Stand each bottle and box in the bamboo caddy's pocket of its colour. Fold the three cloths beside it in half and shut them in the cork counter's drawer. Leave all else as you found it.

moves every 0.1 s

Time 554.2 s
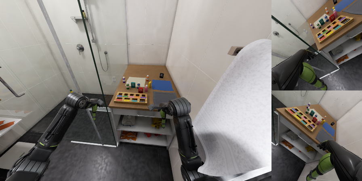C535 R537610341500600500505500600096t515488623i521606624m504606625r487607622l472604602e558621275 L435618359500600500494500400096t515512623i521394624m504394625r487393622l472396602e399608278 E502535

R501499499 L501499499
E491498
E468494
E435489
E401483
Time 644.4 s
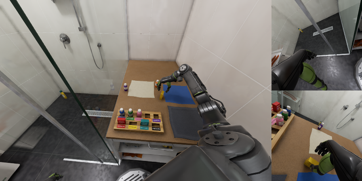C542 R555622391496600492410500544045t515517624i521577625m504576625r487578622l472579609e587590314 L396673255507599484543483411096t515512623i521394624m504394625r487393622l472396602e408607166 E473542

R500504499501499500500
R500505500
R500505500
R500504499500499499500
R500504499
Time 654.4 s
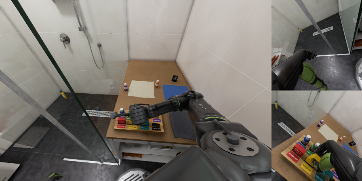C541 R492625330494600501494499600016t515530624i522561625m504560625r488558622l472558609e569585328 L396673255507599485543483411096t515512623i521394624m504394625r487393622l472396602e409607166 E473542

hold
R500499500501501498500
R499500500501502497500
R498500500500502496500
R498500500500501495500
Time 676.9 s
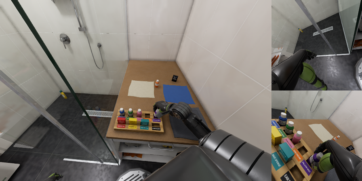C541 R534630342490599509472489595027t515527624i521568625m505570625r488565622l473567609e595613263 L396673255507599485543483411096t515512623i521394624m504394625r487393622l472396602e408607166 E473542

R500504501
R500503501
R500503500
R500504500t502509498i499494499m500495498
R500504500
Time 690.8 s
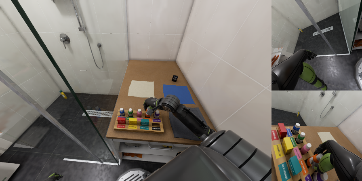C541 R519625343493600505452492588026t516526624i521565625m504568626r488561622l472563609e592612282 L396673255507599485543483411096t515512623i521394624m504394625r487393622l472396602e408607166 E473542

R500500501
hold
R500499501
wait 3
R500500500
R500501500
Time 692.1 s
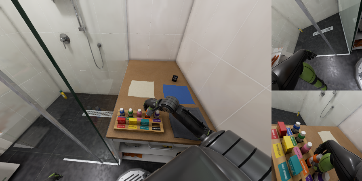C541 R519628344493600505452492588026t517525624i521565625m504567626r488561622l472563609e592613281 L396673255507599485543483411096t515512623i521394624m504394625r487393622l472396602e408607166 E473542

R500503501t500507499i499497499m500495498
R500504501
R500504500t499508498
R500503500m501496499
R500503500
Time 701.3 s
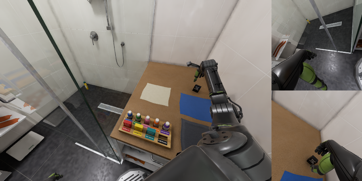C541 R626605408511598515557482580045t515517624i521577626m504577626r487577622l472579610e596586308 L396673255507599485543483411096t515512623i521394624m504394625r487393622l472396602e408607166 E473542

R539494516501508499500
R538493515501508499500
R530494512501507499500
R519495508501504499500
R509497504501502499500
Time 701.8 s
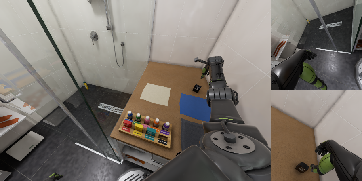C542 R643603414512598514566481573045t515517624i521577626m504577626r487577622l472579610e591572320 L396673255507599484543483411096t515512623i521394624m504394625r487393622l472396602e408607166 E473542

hold
hold
hold
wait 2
R498497499
hold
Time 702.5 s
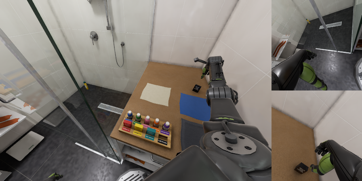C542 R643603415513598515566480573045t515517624i521577626m504577626r487577622l472579610e591572320 L396673255507599484543483411096t515512623i521394624m504394625r487393622l472396602e408607166 E473542

hold
hold
R499501499 L500502499
R499507499e501509499 L500508499e500509500
R499515499e501518499 L499516500e500518500
R499522498e501523499 L499523499e500523500
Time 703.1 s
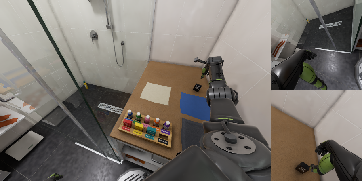C542 R643603415513598515566480573045t515517624i521577626m504577626r487577622l472579610e591572320 L396673255507599484543483411096t515512623i521394624m504394625r487393622l472396602e408607166 E473542

R499524499e500523499 L500525499e501523501
R499523499e500522500 L500525500e501523501
R499520499e500521500 L499521500e501521501
R499516499e500519500 L499517500e500519499
R499509500e500515501 L500510499e498515499
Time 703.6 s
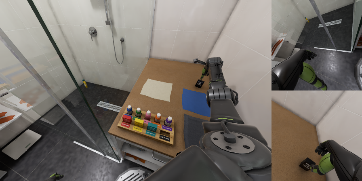C542 R643604414513598515566480573045t515517624i521577626m504577626r487577622l472579610e591573320 L396674255507599485543483411096t515512623i521394624m504394625r487393622l472396602e408607166 E473542

hold
hold
hold
hold
hold
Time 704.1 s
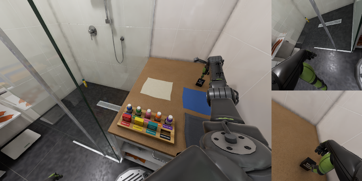C541 R643602415513598515566480573045t515517624i521577626m504577626r487577622l472579610e591572320 L396672255507599484543483411096t515512623i521394624m504394625r487393622l472396602e408607166 E473542

R499500499
R499502499
R499504499500499500500
R500505499501499501500
R500504500501499501500
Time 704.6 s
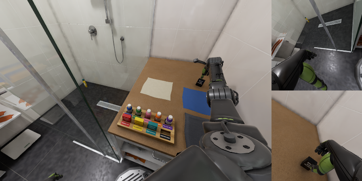C541 R643604415513598515565480573045t515517624i521577626m504577626r487577622l472579610e591573320 L396672255507599485543483411096t515512623i521394624m504394625r487393622l472396602e408607166 E473542

R500504500
R499504500500499501500
R499505499500498501500 L499500500
R499504499
R499504499501499500500
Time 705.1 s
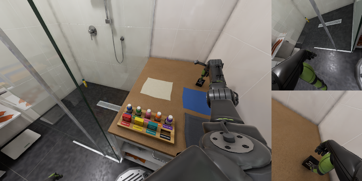C541 R643607415511598516564481575045t515517624i521577626m504577626r487577622l472579610e591573319 L396672255507599485543483411096t515512623i521394624m504394625r487393622l472396602e408607166 E473542

R499504500
R500505500500499501500
R499505500500498501500
R499504500
R499504499
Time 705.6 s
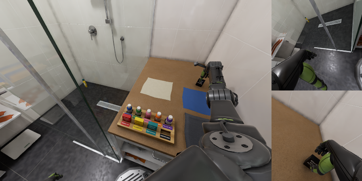C541 R643611415509598517562481576045t515517624i521577626m504577626r487577622l472579610e591574319 L396672255507599485543483411096t515512623i521394624m504394625r487393622l472396602e408607166 E473542

R499504499500499501500
R499504499
R500504500501499501500
R500505500
R499504499501499501500
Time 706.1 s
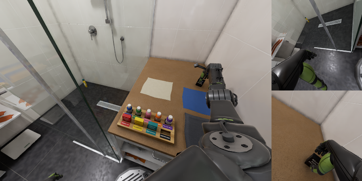C541 R643614415507598518561481577045t515517624i521577626m504577626r487577622l472579610e591574319 L396672255507599485543483411096t515512623i521394624m504394625r487393622l472396602e408607166 E473542

R499504499
R500504499500499500500
R499504500500498500500
R499504500
R500503500500499501500
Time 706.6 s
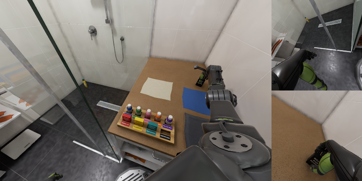C541 R643617415506598518560482578045t515517624i521577626m504577626r487577622l472579610e591575319 L396672255507599485543483411096t515512623i521394624m504394625r487393622l472396602e408607166 E473542

hold
R499498499
hold
hold
Rt500503500i500496500m500497500r500497500l500499500
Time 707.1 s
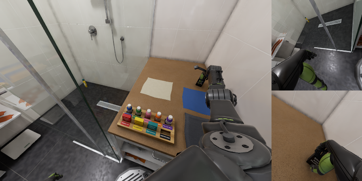C541 R643617415505598518559482579045t515517624i521577626m504577626r487577622l472579610e591574320 L396672255507599485543483411096t515512623i521394624m504394625r487393622l472396602e408607166 E473542

Rt500505500i500493500m500495500r500495500l500497500
Rt500505500i500493500m500495500r500495500
Rt500505500i500493500m500495500r500494500l500497500
Rt500504500i500492500m500495500r500494500l500496500
Rt500504500i500493500m500495500r500494500
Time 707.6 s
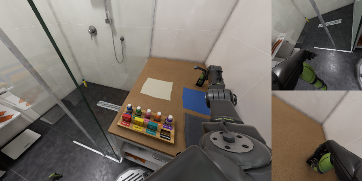C541 R643617415505598518559482579028t515524625i521565626m504568626r487568622l472574610e591574320 L396672255507599485543483411096t515512623i521394624m504394625r487393622l472396602e408607166 E473542

Rt500505500i500492499m500494500r500494500l500496500
Rt500505500i500492499m500494500r500494500l500496500
Rt500505500i500493500m500494500r500494500l500495500
Rt500500499i500499500m500494500r500494500l500495500
Rt500500499i500500499m500494499r500494500l500494500
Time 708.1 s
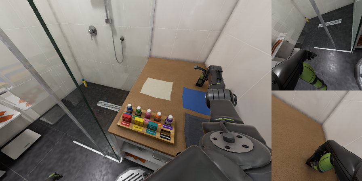C541 R643617415505598518559482579018t515526625i521559626m504559626r487559622l472567610e591574320 L396672255507599485543483411096t515512623i521394624m504394625r487393622l472396602e408607166 E473542

Rm500494500r500494500l500494500
Rt500502500i500497500m500499500r500494500l500492500
Rt500508499i500495499l500491500
Rt500512497i500493498m500500498r500498499
Rt500513497m500498499r500498499
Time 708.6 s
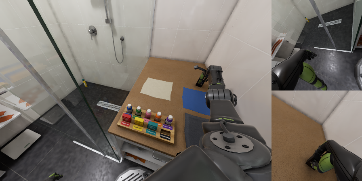C541 R643617415505598518559482579016t515527624i521558626m504557625r487554622l472555610e591574320 L396672255507599485543483411096t515512623i521394624m504394625r487393622l472396602e408607166 E473542

Rm500498499
Rt500511498
Rr501497499
hold
hold
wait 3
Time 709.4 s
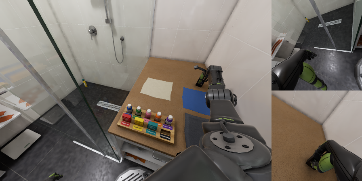C541 R643617415505598518559482579016t516527625i521558626m504557625r487554622l472555610e591574320 L396672255507599485543483411096t515512623i521394624m504394625r487393622l472396602e408607166 E473542

R500499500
hold
hold
hold
R499496500e500499499 L500496500e500497500
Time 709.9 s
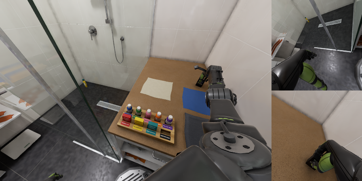C541 R643617415505598518559482579016t516527625i521558626m504557625r487554622l472555610e590573320 L396672255507599484543483411096t515512623i521394624m504394625r487393622l472396602e408607166 E473542

R499489500t499511497e500492499 L500489500e500490500
R499480500e501484499 L499481500e500483500
R499474499e501481499 L499476499e499479499
R499475499e501481499 L499477499e499479499
R499480499e500481500 L499482499e500481500
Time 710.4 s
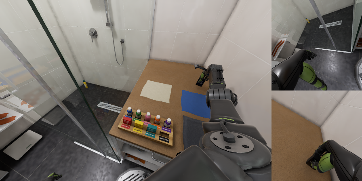C541 R643615415505598518559482579016t516527624i521558626m504557625r487554622l472555610e591574320 L396670255507599485543483411096t515512623i521394624m504394625r487393622l472396602e407607166 E473542

R500481499e500481500 L499483500e501481501
R499481500e500481500 L500482500e501481501
R499485500e499482500 L500485500e502483501
R499491499e499488500 Le502489501
hold
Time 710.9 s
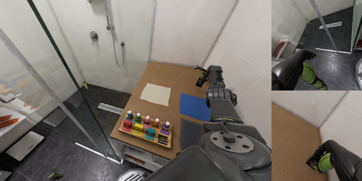C542 R643617415505598518559482579016t516527624i521558626m504557625r487554622l472555610e591574320 L396673255507598484543483411096t515512623i521394624m504394625r487393622l472396602e408607166 E473542

Rt498511498i499493498m500499500
hold
hold
R491497497500498500500
R480497495500496500500
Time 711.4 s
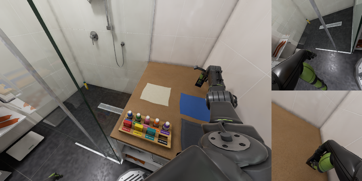C542 R640617415505598518558482580016t515527625i521558626m504557625r487554622l472555610e591576318 L396673255507599484543483411096t515512623i521394624m504394625r487393622l472396602e408607166 E473542

R470498492500493500500
R463497490500491500500
R460497490500491500500
R459497490500491501500
R460497490500490501500
